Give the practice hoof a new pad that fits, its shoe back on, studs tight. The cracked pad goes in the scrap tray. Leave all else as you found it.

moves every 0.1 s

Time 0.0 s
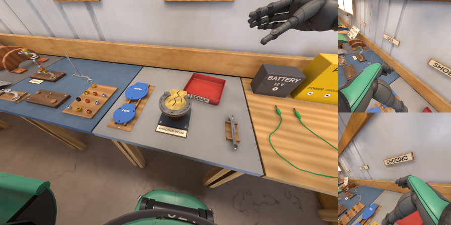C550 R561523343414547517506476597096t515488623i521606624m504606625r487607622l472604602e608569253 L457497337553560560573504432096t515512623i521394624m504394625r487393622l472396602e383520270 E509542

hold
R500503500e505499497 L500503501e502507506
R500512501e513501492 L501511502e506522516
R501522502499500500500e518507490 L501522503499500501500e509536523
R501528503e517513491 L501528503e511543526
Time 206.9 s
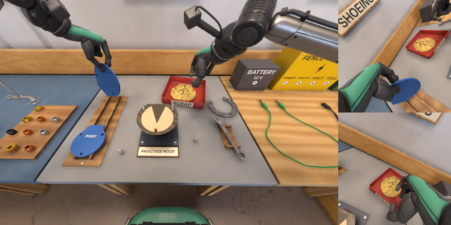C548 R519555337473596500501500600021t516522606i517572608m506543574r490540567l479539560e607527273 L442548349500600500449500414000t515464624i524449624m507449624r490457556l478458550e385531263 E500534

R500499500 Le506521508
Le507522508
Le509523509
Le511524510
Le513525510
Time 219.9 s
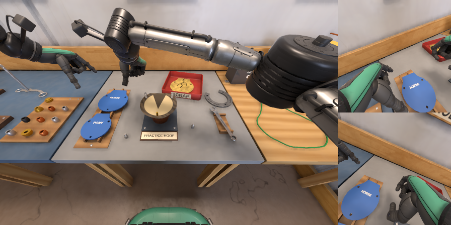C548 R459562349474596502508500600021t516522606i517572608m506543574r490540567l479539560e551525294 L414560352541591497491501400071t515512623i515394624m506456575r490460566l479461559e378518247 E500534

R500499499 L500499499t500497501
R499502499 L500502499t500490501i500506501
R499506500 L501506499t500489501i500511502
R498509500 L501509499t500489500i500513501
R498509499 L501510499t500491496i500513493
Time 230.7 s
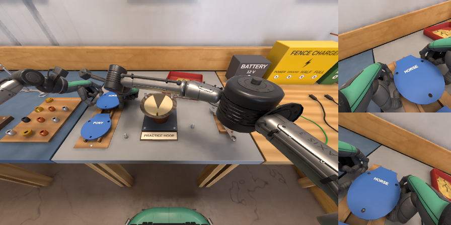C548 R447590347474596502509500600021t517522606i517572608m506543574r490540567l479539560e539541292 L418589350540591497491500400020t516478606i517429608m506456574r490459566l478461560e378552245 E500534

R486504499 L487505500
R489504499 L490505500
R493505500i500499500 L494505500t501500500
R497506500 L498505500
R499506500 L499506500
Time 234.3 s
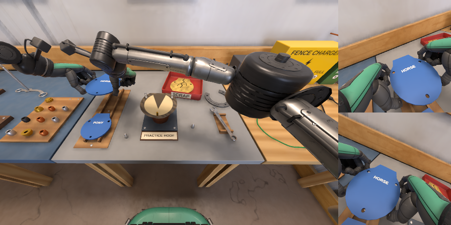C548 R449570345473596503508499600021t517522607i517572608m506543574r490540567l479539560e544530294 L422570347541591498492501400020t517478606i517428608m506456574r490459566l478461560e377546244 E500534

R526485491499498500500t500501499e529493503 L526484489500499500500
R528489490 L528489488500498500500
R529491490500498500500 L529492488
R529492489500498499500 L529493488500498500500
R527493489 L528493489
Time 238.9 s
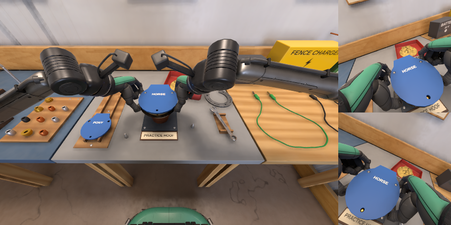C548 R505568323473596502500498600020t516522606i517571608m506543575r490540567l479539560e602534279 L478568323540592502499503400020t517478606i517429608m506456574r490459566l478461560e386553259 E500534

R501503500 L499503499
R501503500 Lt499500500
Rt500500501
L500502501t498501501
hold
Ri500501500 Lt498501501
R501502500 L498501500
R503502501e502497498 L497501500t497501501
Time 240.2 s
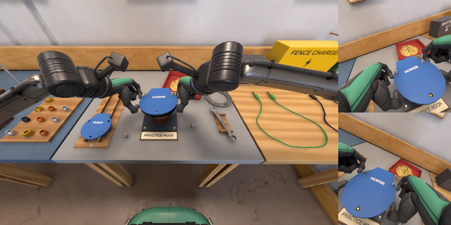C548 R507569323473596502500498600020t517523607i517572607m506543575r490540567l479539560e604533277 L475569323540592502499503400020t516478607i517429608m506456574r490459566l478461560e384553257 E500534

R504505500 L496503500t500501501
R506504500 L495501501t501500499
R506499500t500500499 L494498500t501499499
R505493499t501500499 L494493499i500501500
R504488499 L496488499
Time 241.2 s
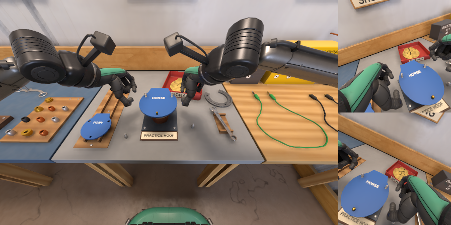C548 R510561323473596502500498600020t517522607i517571607m506543575r490540567l479539560e606531275 L472561323540592502499503400020t516478606i517429608m506456574r490459566l478461560e383550256 E500534

hold
hold
hold
R510489505500500503500 L508489505499500502500
R520478511499498506500 L519480510499500504500
R532476519499494506500 L533476515500502506500
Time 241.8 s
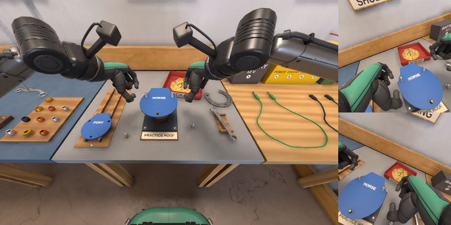C548 R513559324471596502500498600020t517522607i517571607m506543575r490540567l479539560e609531272 L474558324539592501499502400020t516478606i517429608m506456574r490459566l478461560e388550263 E500534

R537482523500488503500e521499475 L542481517501505506500e540492546
R537490523502484501500 L547488518502509506500e541491540
R535495522504482499500 L549496517503511505500e540494533
R533499521504482498500 L550500516504513504500e540496528
R533500521504481497500 L550500517505513504500e539496524
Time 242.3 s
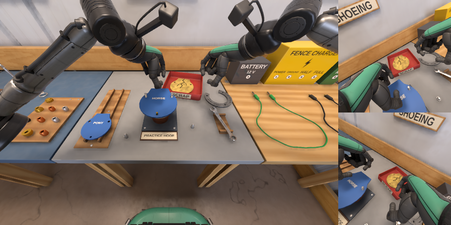C547 R530553335468595496476496597020t517522607i517571607m506543575r490540567l479539560e617532262 L496553332529596499486504401020t516478606i517429608m506456574r490459566l478461560e408547283 E500534

R533500521504481497500 L550499517505513504500e540494521
R533500521504481497500 L551500517504513503500e541493518
R533500521504481497500 L551501516504514503500
R533500521504481497500 L550501516504514504500
R532501521504481497500 L544504515505515504500
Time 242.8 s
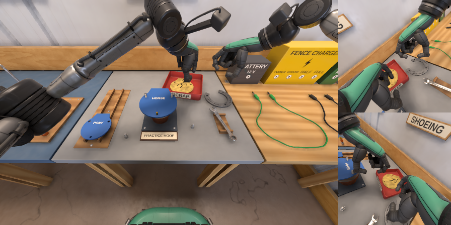C548 R549553347475597492442492581020t517522607i517571607m506543575r490540567l479539560e616534263 L524553341520598500459508409020t516478606i517429608m506456574r490459566l478461560e430543292 E500534

R533501521503481497500 L537509514504516503500
R532501520504481496500 L528513512504517503500
R530503519504481496500 L521517509503518503500
R526508516505482496500 L517519508503518503500
R522514513505482497500 L516519508503517502500
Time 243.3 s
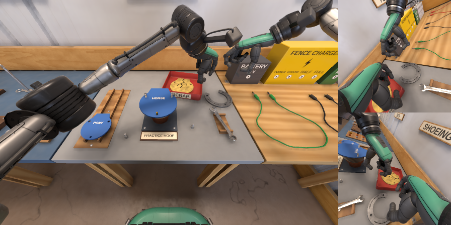C548 R565554357484598491419492557020t517522607i517571607m506543575r490540567l479539560e609535272 L538560347513599500433509426020t516478606i517429608m506456574r490459566l478461560e443543294 E500534

R519521509505482497500 L516518507503517503500
R516526507505482496500 L517518507502517503500
R514528506506482496500 L517518507502518503500
R513528506506482496500 L517519506502517503500e522494499
R512531505506482496500 L516523506503517503500e521490499
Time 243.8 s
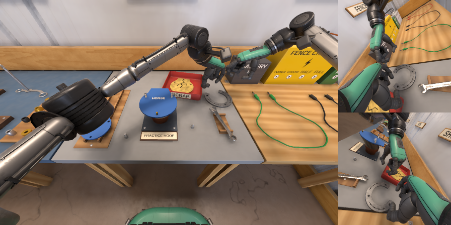C548 R573567361491600496404492528020t517522607i517571607m506543575r490540567l479539560e602537278 L547570350507600500413506451020t516478606i517429608m506456574r490459566l478461560e454543293 E500534

R510534504505483496500 L515527506503515503500e522490498
R505537502504489498500 L511531505502509502500e517496497
R500535500 L506530503e508500499
R499523499 L502520501e501502500
L500507500500500500500
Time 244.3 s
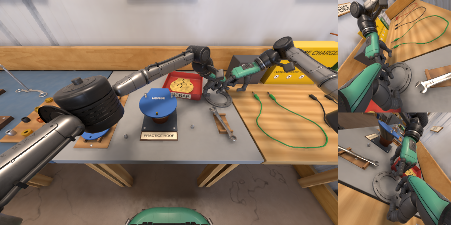C548 R576584363494600500401494512020t517522607i517571607m506543575r490540567l479539560e598542281 L552584352504600502407504463020t516478606i517429608m506456574r490459566l478461560e461541292 E500534

hold
hold
L500500499
hold
R499505499500501500500 L500505500500502500500
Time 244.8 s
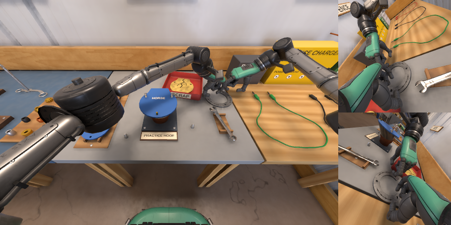C548 R576584363494600501401494512020t517522607i517571607m506543575r490540567l479539560e598542281 L552584353504600502407504464020t516478606i517429608m506456574r490459566l478461560e461541292 E500534

R497513498500504500500 L501514500500504500500e504503499
R496520497500505500500e510508491 L502520499500505500500e506503498
R496521498500505500500 L502520500500505500500e506502498
R498517499500504500500 L501517500500504500500e505503497
R499515499 L500515500e504505498
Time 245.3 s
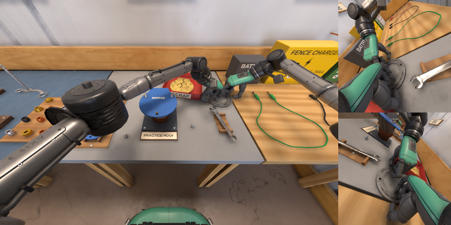C548 R574594362494600501402494519020t517522607i517571607m506543575r490540567l479539560e601546278 L552593352504600502404504471020t516478606i517429608m506456574r490459566l478461560e464542291 E500534

R500509499 L500509500e501503499
Le500502500
L500501500
Rt501500501
R499503500
Rt501504501i500495500 Lt501496500i501505500
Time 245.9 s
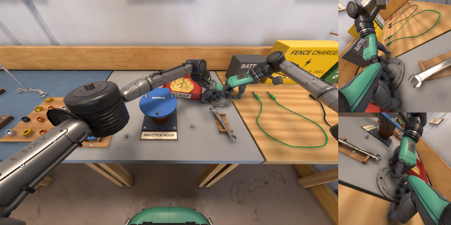C548 R574594362495600501402495520020t516523606i517571607m506543575r490540567l479539560e602547277 L552594353504600502404504471020t516478606i517429608m506456574r490459566l478461560e464543291 E500534

hold
Ri500495500 Li501505500
Rt501503500i500495500 Lt500497500i500505500
Ri501495500 Li500505500
Rt501500501i501495500 Lt500502500i500505500
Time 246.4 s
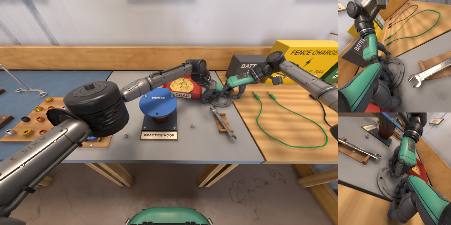C548 R574594362495600501402495520012t516526605i518563608m506543575r490540567l479539560e602547277 L552594353504600502404504471012t517474606i518437608m506456574r490459566l478461560e464543291 E500534

Rt501498501i501495500 Lt500499500i500503499l500500499
Rt501502500i500497499m500500499r500500499 Lt501491497i502508495m500500498r500500497l501499498
Rt501510497i501491495m500500497r500500497l500500498 Lt502483494i503514492m500500497l501500497
R500503500t502517494i503486491 Li503514492m500500497r500500497l501499497
Rt503518493i504483489m500500497r500500497l501500497 Lt501483492i503517490m500500497r500500497
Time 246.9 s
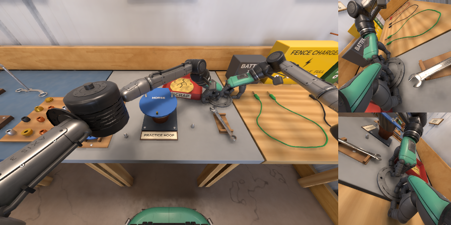C548 R575594362495600501402494520010t517528606i521562608m506544572r490540564l479539558e602547277 L552594353503600502404504471010t518472606i518437608m506456571r490459563l479461557e464543291 E500534

Rt503519492i503481488m500500497r500500497 L501501500m500500497r500500497l501500498
Rt503518492m500500497r500500497l501501498 Lm500500497r500500497l500500498
Rm500500497r500500497l500500498 Lm500500497r500500497l500500498
hold
Rm500500497r500500497l500500498 Lm500500497r500499497l500499498
hold
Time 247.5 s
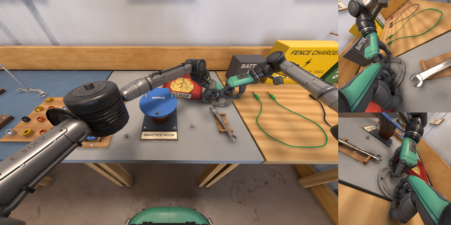C548 R575594361495600501402495519010t515528607i518563609m506544567r490540559l479540554e602547277 L552594353504600502405504470011t521472607i522436609m506456565r490459558l479460553e464543291 E500534

R499498502m500500497r500501497l500501498 L502496498t498484492m500500497l500499498
R499487502 L502485498m500499498r499499498
R499476502 L501474498
R498468500m500501498r499501499l500501499 L501468497
R495465497 L497465494
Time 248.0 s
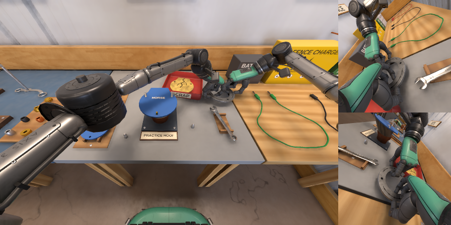C548 R574587361495600501402495519010t515529607i518562609m506544564r490541557l478541552e602544277 L552587353503600502405504470011t521472607i522436609m506455563r490458556l478459551e463539291 E500534

R490462495 L492461491
R484458493t505518490r500502499l500501499e506485496 L487458490e475477505
R480456491e506484496 L483456488i499518487r500499500l500499499e472474504
R476458488500501500500e506486495 L479457486500503499500e469478503
R472462485500502500500 L474462483499504499500e465485501
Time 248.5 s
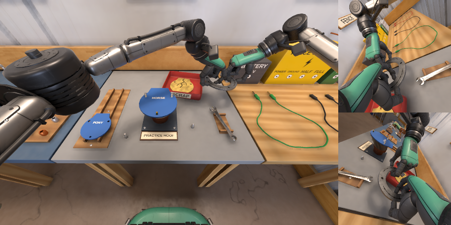C548 R567568357495600501402495519010t515529607i518562609m506545563r490543556l478542551e606538275 L544567350503600503405504470011t521472607i523436609m506455563r490457556l478458551e451529294 E500534

R467470482500504500500 L468470481499506499500e461490500
R462479478500507501500 L463479479499507499500
R459487476500508501500 L459487477500509500500
R458492475500509501500 L458491477500510500500
R458493475500509500500 L457493478499510500500
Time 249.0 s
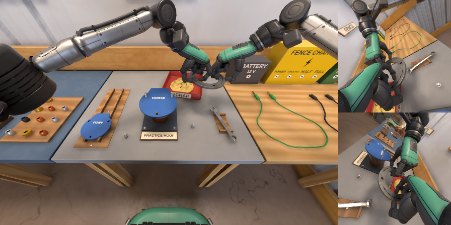C548 R548559345495600501404495529010t515529607i518562609m506545563r490543556l478542551e611536270 L525558341504600503402504479011t521472607i524436609m506455563r490457556l478458551e429528292 E500534

R458494475500509500500 L457494478499510500500e460504488
R458494475500509501500 L457494478499511500500e461503486
R458494475501509501500 L456494477499511500500e464504485
R458496476500508500500 L457497477499510500500e463507482
R458497477500507500500 L457497477499508500500
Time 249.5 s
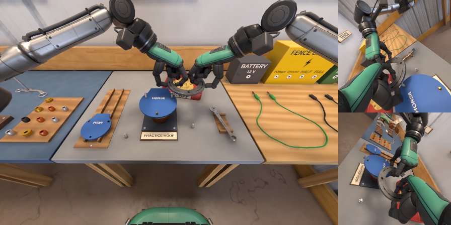C548 R525557331496600502409495542010t515529607i518563609m506545563r490543556l478542551e611535269 L501557331504600502400505494011t522472607i524436609m506455563r490457556l478458551e409530285 E500534

R458501478500506500500e491495510 L457501476499506500500
R459503479e489495512 L457503476
R461504481e488497513 L460505476500504500500
R465506483 L464506478
R475503489 L474503483
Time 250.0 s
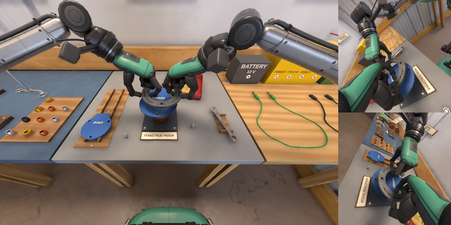C548 R505560320496600502411495545010t515529607i518563609m506545563r490543556l478542551e605534276 L481559321505600502400505498011t522472607i524436609m506455563r490457556l478458551e393533272 E500534

R488501495 L487501490
hold
hold
L501498497499502500500
R501498502500502500500 L500499497
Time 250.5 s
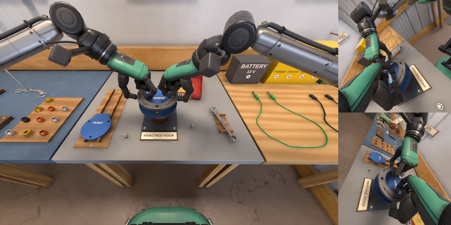C548 R503560319495600502411495545010t515529607i518563609m506545563r490543556l478542551e603534277 L479560320504600501400504498011t522472607i524436610m506455563r490457556l478458551e390534269 E500534

R501499502500503500500 L500500498499503499500
R501499502500504499500 L500501499499505498500
R501500502499504498500 L500502499498505498500
L500501499
R502498502500503499500t506518490i504481489 L500500498499503499500
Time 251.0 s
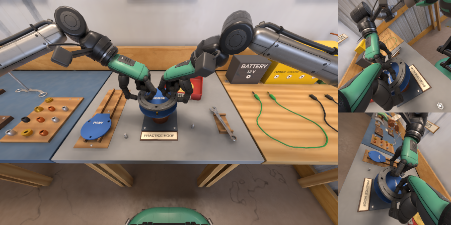C548 R503561318497600500412498548010t515529607i518563609m506545563r490543556l478542551e603534277 L479561320506600499400506501011t522472607i524436609m506455563r490457556l478458551e391535270 E500534

R502498502
hold
hold
R501500503 L501500498500502500500t498484492i498519486
R502502503 L501501498500502501500
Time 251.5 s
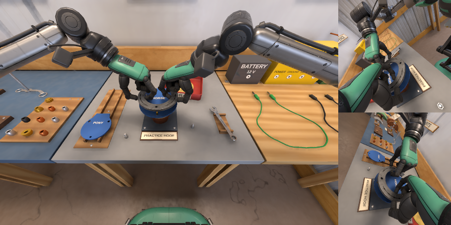C548 R503561319498600500413498549010t516529607i518562609m506545563r490543556l478542551e603534277 L479562320506600499400506502011t520472607i521436609m506455563r490457556l478458551e391535270 E500534

R502503502500501501500 L501502498
R501504501 L501503498i502518488
R500503501 L500503498
R500503501 L500503498
hold
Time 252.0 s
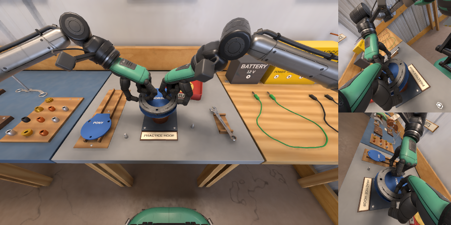C548 R503563319496600500413497549010t516529607i518562609m506545563r490543556l478542551e604535277 L479563320506600499400506503010t519472607i518437608m506455563r490457556l478458551e391536270 E500534

R501501501 L500501499
hold
hold
hold
Li503516490
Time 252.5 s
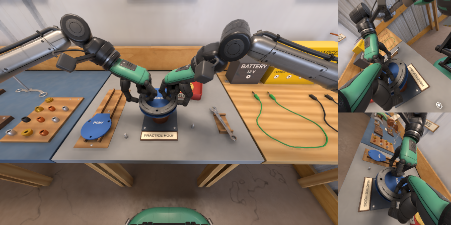C548 R503564319496600500413497549010t516529607i518562609m506545563r490543556l478542551e604535277 L479564320506600499400506503010t520471607i518438608m506455563r490457556l478458551e391536270 E500534

R501499502
R501499500500501500500 L501498498499501500500
R501498499498501500500 L501499494497502500500t496483490i495518487
R502498500496501500500 L501498493495502500500
R501498501495501500500 L500499495495502500500
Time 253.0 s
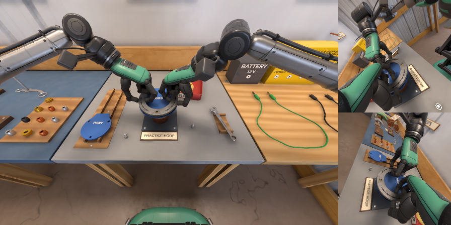C548 R504564318496600496413498549010t517529608i518562609m506545563r490543556l478542551e604535277 L479564320506600494400506502011t518472608i521437608m506455563r490457556l478458551e391536271 E500534

R500499501495501500500 L501500498495502500500t501483490i499517490
R500500501495501499500 L501501499495501500500
R501501501496501499500 L501500498496501500500
L501500498
R501500500
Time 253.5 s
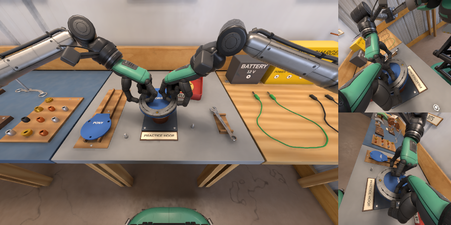C548 R503564318496599490413502549010t517529608i518562609m506545563r490543556l478542551e602536278 L479565320506599488400506502010t519472608i521438608m506455563r490457556l478458551e393537272 E500534

hold
hold
R501500500500500502500 L501497498500501502500
R501501500500500504500 L501497500500501504500
R501502500 L501498500
R500502500 L501500499t501483489i500515491
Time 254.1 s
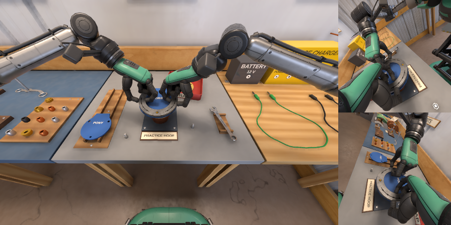C548 R503565318493599490413499549010t517529608i518562609m506545563r490543556l478542551e603537277 L479564320502599488400502502010t519472608i521438608m506455563r490457556l478458551e394536273 E500534

R500502500 L501501499
R500502499 L501501498
R500502500 L501501499
R500502500 L501502499
hold
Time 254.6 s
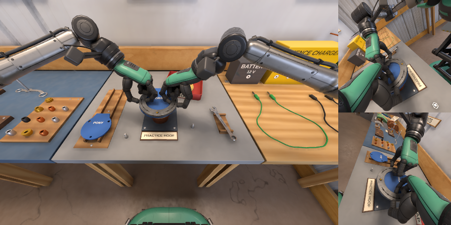C548 R503567318493599490413499549010t517529607i518562609m506545563r490543556l478542551e603538277 L479566320502599488400503502009t520471608i518439607m506455563r490457556l478458551e394537273 E500534

R500502500 L502501499
L502500499
R500502500 L502501499
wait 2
Rt502510496i502490495 L502500499t500491496i501507497
R500501500t500500501i500499500 Lt500501500i500501500
Rt500499500i500501500 L502499499i500499500
R500500500t499498500i499502500 Lt500502500i500498500
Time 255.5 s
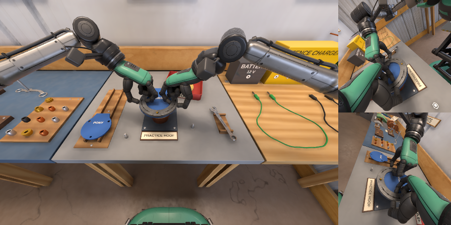C548 R504567318493599490413499549011t517528607i518563610m506545563r490543556l478542551e604538277 L479566320502599488400502502010t520472608i518439607m506455563r490457556l478458551e394537273 E500534

R500498500t500497500i500503500 L501497499t500502500i500497500
R500496500t500496500i500503500 L500496499t500503500i500496500e500495500
R500492499t500492501i499509499m500499504r500498504l500498503 L500492500t499507500i499492500m500501504r500501502l500501503
R500489499t500496499i499507498m500498507r500499504l500499503 L500489500t498504499m500501507r500502506
R501485500t500499499m500498507r500498507l500499503 L499486499i499495500m500502507r500501505l501502506
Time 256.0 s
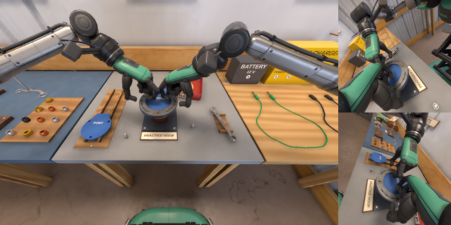C548 R504564318493599490413499549022t517521607i517572608m506543568r490542559l478541553e603537277 L479563320502599488400502503020t518479607i517430607m506457568r490459560l478459553e394535274 E500534

R505483500i500500499m500500506r500500504l501498504e502491499 L495483499t498499499m500500506r500501503l500501504
R515483499m500501505r500500503e508491493 L484482500m500500504r500500502l500500503
R527484499r500500502l501499503e516494485 L473484500m500499503r500500502l500500502
R536488499r500500502 L464487499r500500502
R538492500r500500502l500500502 L463492498r500500502
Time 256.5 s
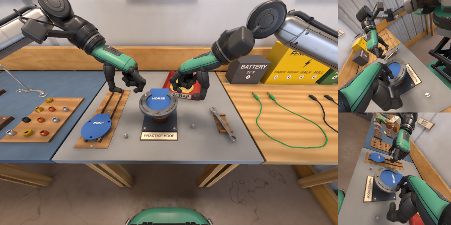C547 R513557318493599490413499549021t517522607i517572608m506543574r490541564l479539557e609534272 L470555320502599488400503502020t517478607i517429607m506456574r490459563l478460558e390533270 E500534

R525497500 L475496499r500500502l501500501
R510499500r500499501l500500502 L490499500
Rr500499501
Lr500501501l500501501
Li500500501
Lt501502504i500496506m500500505
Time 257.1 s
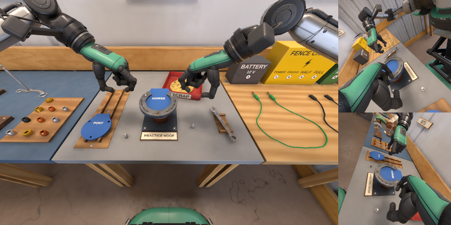C547 R520556318493599490413499549020t517522607i517572608m506544574r490540566l478539560e612534268 L463555320502599488400503502020t517478607i517429608m506456574r490460566l478461559e388533267 E500534

Lt501510513i501486515m499495523
Lt502523517i503474516m499472544
Lt498530511i506473509m500449543
Lt498523503i505485502m501446525
Li504494500m502463507
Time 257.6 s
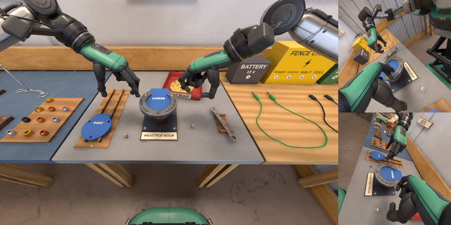C547 R520556318493599490413499549020t517522607i517572608m506544574r490540566l478539560e612534268 L463555320502599488400502502089t516508624i522397625m505410625r490460566l478461560e388533267 E500534

Lt499505499i502497499m501483500
Lt499502500
Ri499500500
Rt500498504i499504506m500500505 Li500499500
Rt501490513i500514515m499505523
